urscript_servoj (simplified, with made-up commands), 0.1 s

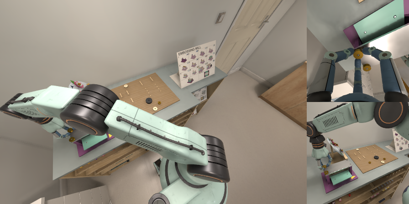R joints -49 54 54 -4 68 -166, 433 503 124, 0 0 -100, -80 -60 0, 26, tips 0 -19 147, 19 11 146, -18 11 146. Torso joints 309. Base. Camera 33 176 691, 50 -27 -82, -47 -88 0
servoj([-0.8564, 0.9420, 0.9439, -0.0761, 1.1952, -2.9004])
rq_move(209)
set_thumb([0.000, -0.019, 0.147])
set_index([0.019, 0.011, 0.146])
set_middle([-0.018, 0.011, 0.146])
set_torso([0.309])
set_base([0.000, 0.000, 0.0000])

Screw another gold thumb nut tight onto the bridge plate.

servoj([-0.8560, 0.9384, 0.9535, -0.0762, 1.1890, -2.8870])
rq_move(242)
set_thumb([0.000, -0.016, 0.147])
set_index([0.016, 0.009, 0.146])
set_middle([-0.015, 0.009, 0.146])
